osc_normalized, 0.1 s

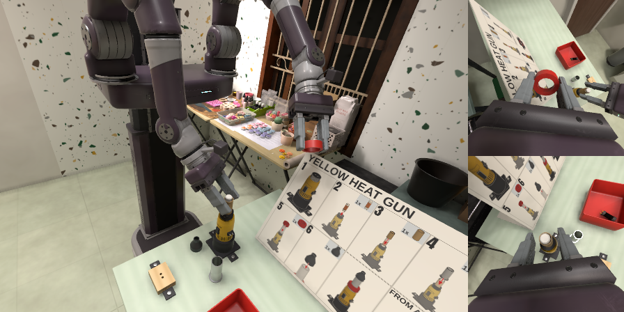R 490 -62 968, 58 36 -73, 53 -85 0, 46. L 564 108 1123, 59 -40 -70, -56 -83 0, 45. Base. Camera 817 -342 1363, -65 55 -52, 60 80 10

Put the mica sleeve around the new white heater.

[0.001, -0.004, 0.109, 0.000, 0.000, 0.000, 0.01, 0.003, 0.000, -0.001, 0.000, 0.000, 0.000, 0.26, 0.000, 0.000, 0.000]
